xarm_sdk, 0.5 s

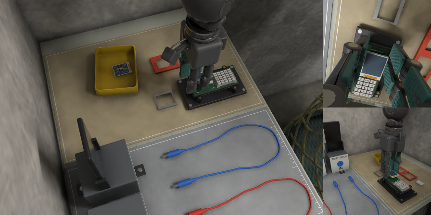R 678 14 68, 1 1 -100, 31 -95 0, 33. Base. Camera 747 419 656, 1 -49 -87, -100 0 -1
arm.set_servo_cartesian([677.8, 13.5, 67.6, -179.8, -0.7, 18.1])
arm.set_gripper_position(249)
base.move(0.0, 0.0, 0.0)

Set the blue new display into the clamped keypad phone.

arm.set_servo_cartesian([672.8, 14.0, 59.9, -179.6, -0.4, 18.2])
arm.set_gripper_position(207)
base.move(-0.1, 0.0, 0.0)
